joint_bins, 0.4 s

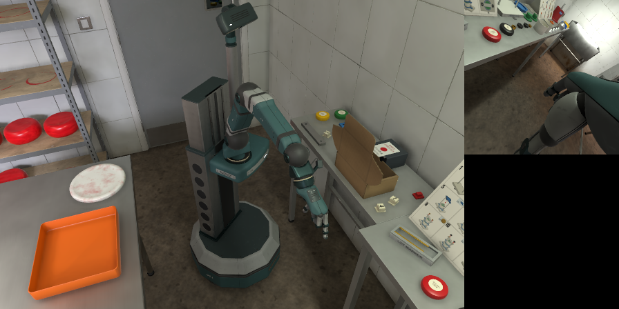R joints 34 21 81 41 0, 584 -336 1023, 0 0 -100, 83 -56 0, 72, tips 15 -12 123, 16 105 124, 6 44 75. Torso joints 479. Base. Camera 792 -1047 1896, -46 63 -63, 83 55 -6

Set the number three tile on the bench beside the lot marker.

128 127 129 128 128 190 128 128 128 128 128 128 128 128 128 128 119 128 128
